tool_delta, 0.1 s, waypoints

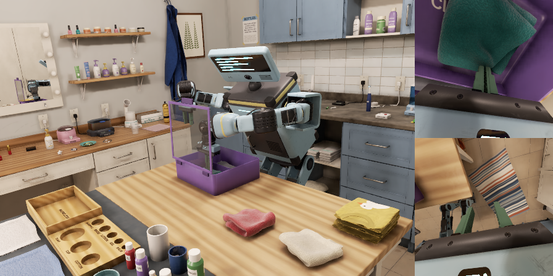R -143 430 1894, 1 100 1, -64 0 77, 45. L -33 578 1524, -6 100 6, -72 -9 69, 3. Base. Camera 619, -2 27 96, 100 7 0

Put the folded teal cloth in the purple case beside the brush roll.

R500500501500500501500 L503510502497501493499 B500500500
